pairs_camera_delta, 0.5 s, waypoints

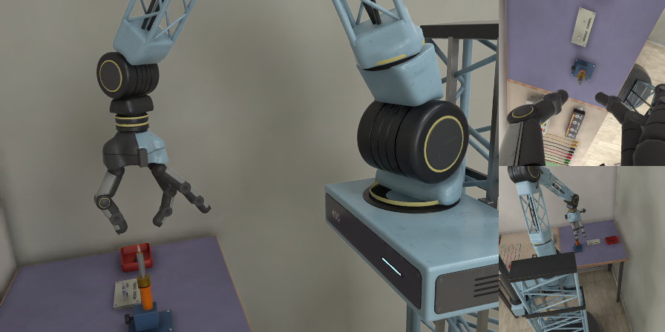R -212 103 925, 1 96 27, 89 -14 44, 49, tips 0 -37 176, 30 123 158, 0 35 178, -30 123 158. Camera 591, -7 -96 -29

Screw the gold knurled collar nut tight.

position x=+27 y=-59 z=-9 rotation rx=-4.3 ry=-4.1 rz=+14.8 grip=+1 thumb thumb_x=+0 thumb_y=-1 thumb_z=+0 index index_x=+0 index_y=+0 index_z=+0 middle middle_x=+0 middle_y=+0 middle_z=+0 ring ring_x=+0 ring_y=+0 ring_z=+0
